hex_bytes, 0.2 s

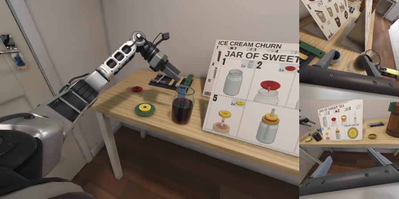R 436 178 -112, 12 39 91, 99 -3 -11, 110. L 115 194 488, 79 58 -21, -21 -8 -98, 85. Base. Head 38 33. Camera 351, 0 54 84, 100 0 0

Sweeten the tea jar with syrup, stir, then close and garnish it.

80080080080080080000067B6A183C94A7B47C63A3800800800800800
